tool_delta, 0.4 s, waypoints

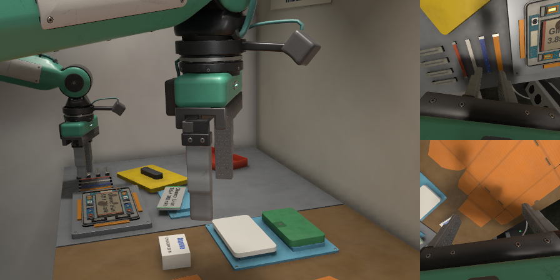R 0 159 444, 0 100 0, -21 0 -98, 110. L -302 307 989, 0 100 0, -9 0 -100, 28. Base. Camera 353, -1 24 97, 100 3 0

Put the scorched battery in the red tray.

R500500500500500500500 L533548500500501542507 B500500500
